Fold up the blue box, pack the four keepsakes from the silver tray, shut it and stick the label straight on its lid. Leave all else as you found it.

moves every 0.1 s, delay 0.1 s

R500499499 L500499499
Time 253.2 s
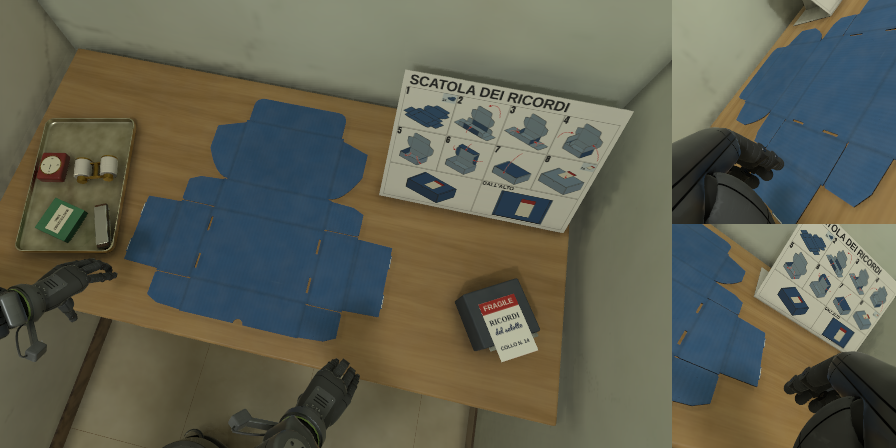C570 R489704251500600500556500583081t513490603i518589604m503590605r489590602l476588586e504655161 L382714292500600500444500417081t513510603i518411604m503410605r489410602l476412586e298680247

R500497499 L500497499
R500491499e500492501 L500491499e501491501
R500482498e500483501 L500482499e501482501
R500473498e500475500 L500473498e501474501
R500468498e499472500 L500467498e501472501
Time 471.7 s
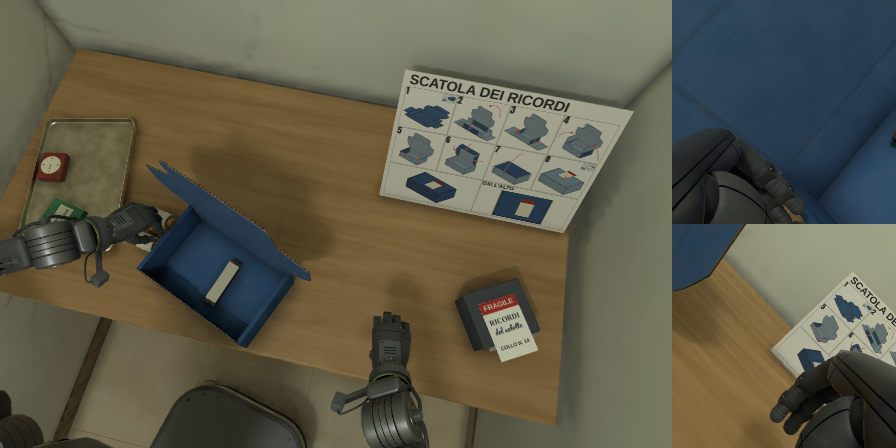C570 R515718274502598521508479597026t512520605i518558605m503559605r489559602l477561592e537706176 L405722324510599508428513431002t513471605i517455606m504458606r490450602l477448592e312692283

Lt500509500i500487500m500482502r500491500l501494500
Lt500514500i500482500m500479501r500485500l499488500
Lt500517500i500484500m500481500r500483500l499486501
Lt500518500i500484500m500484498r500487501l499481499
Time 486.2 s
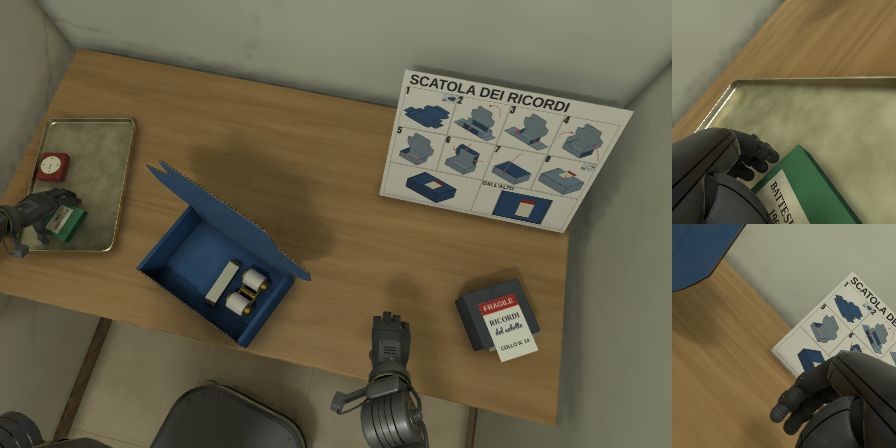C570 R515718274502598521508479597026t512520605i518558605m503559605r489559602l477561592e537706176 L340747340500600500456500410081t513517600i518404600m503403601r489403598l477406581e293706254

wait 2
Lt500495503i500507504m500505503r500504503l500509506
L500500499
Lt500493503i500508504m500505503r500504503
Lt500493503i500507503m500506502r500505502
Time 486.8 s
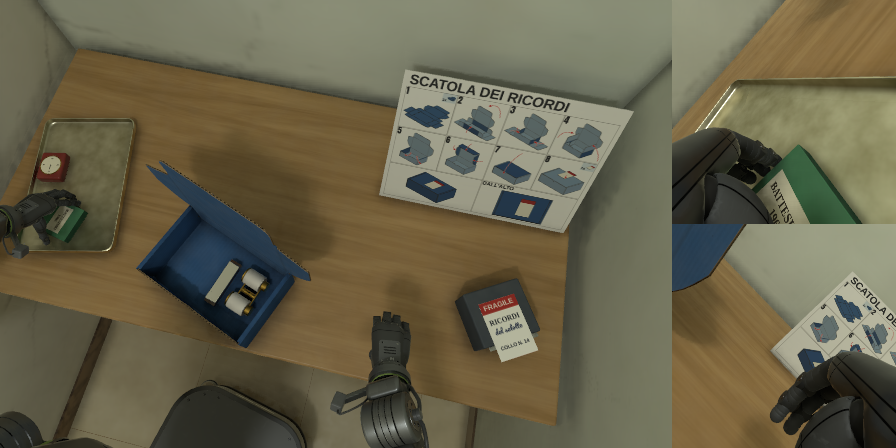C570 R515718274502598521508479597026t512520605i518558605m503559605r489559602l477561592e537706176 L340747340500600500456500410081t512514602i518409603m503407604r489406600l477413586e293706254

Lt500494502i500501500m500506501r500506502
Lm500505500r500506501
Lt500501500m500505500r500505500l500497498
Lm500505500r500505500
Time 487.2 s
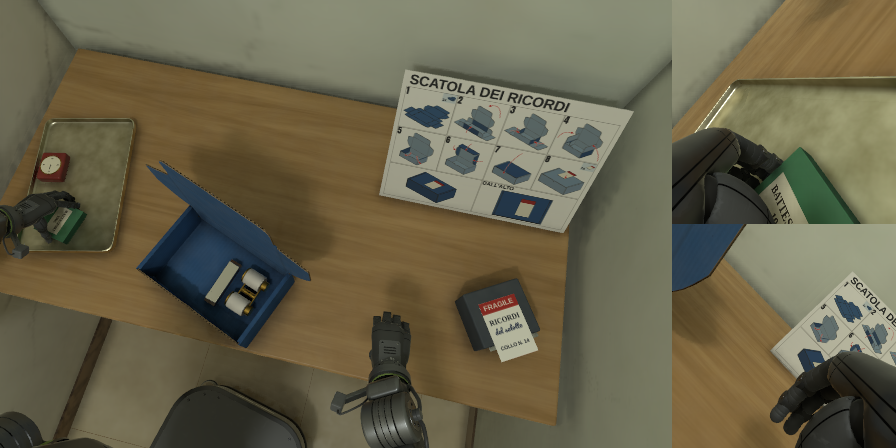C570 R515718274502598521508479597026t512520605i518558605m503559605r489559602l477561592e537706176 L340747340500600500456500410081t512509604i518413605m503414605r489413602l477415587e293706254

Lm500506500r500505500
Lm500505500r500505500l500498499
Lt500498500i500501500m500501500l500498499
Lt500489503i500504501m500501500
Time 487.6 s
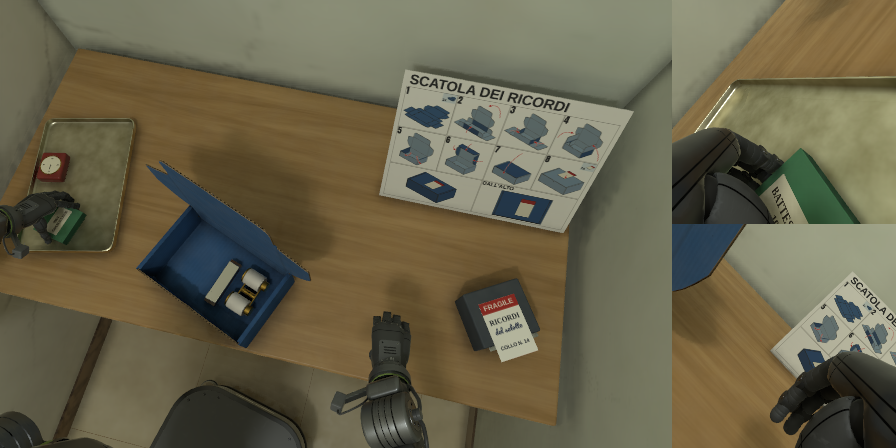C570 R515718274502598521508479597026t512520605i518558605m503559605r489559602l477561592e537706176 L340747340500600500456500410081t512511603i518414605m503419605r489419602l477411585e293706254

Lt500488503l500501501
Lt500486503i500505500m500505500r500505500
Lr500502500l500502501
Lt500486503i500506501m500505500r500503500
Lt500484503
Lt500483503i500506501m500505500l500498499
L499498499t500481504i500506501r500503501
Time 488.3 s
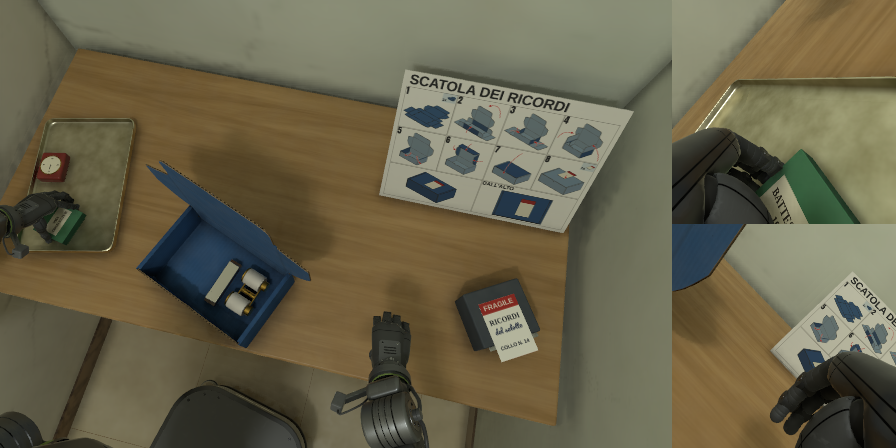C570 R515718274502598521508479597026t512520605i518558605m503559605r489559602l477561592e537706176 L340747340500600500456500410079t513509603i517416606m503420605r489420602l477412586e293706254

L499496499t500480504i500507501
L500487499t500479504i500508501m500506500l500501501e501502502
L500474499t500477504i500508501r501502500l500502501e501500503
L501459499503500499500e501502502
